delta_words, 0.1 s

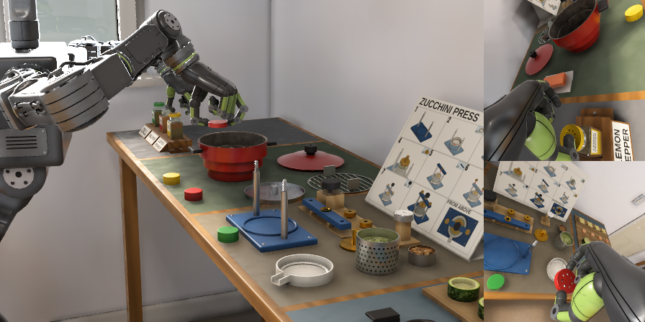R -50 338 1473, 1 100 0, 100 -1 -5, 20, tips 16 22 106, 17 71 107, 7 44 64, -10 41 57, -22 41 52. L -200 499 2374, 1 100 0, -79 1 62, 30, tips 16 -16 107, 16 -78 107, 6 -43 74, -10 -41 65, -21 -39 59. Base. Camera 611, 0 27 96, 100 1 0

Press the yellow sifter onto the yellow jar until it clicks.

R right 0 close 15t500503499i501496499m500500501r500500500l500500500 L down 4 tipaway 0 close 1t500500499i500500500m500500500r500501501l500499499 B500500500
